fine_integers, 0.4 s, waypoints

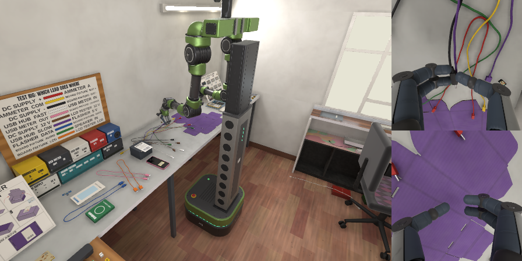R 415 -272 873, 29 -4 -96, 65 -72 23, 23, tips 0 -21 129, 12 20 130, -12 20 130. L 511 65 869, -2 1 -100, 98 -22 -2, 5, tips 0 6 128, 12 -17 129, -12 -15 130. Base. Camera -613 1276 1757, 48 -72 -50, -83 -56 2
41492,-27217,87282,27592,10906,3898,2313,0,-2052,12941,1152,1954,13026,-1151,1989,13044,51132,6456,86910,-24392,-19521,201,528,0,625,12752,1152,-1727,12891,-1151,-1499,13020,0,0,0

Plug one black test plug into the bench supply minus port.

41465,-27155,87214,27586,10904,3894,2366,0,-2101,12926,1152,1948,13026,-1152,1967,13059,46069,8585,89510,-22858,-21085,218,0,0,59,12417,1152,-1507,12861,-1151,-899,12770,-11,47,-2
